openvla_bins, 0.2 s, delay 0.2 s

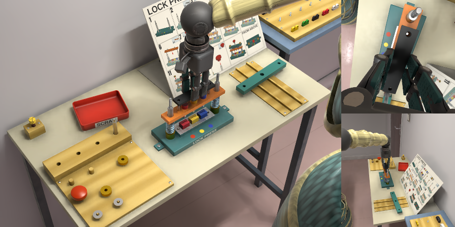R 66 -69 1417, 0 70 71, -61 -56 55, 27. Base. Camera 1117, 0 -70 -71

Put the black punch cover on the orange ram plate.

128 133 133 128 128 128 40 128 128 128
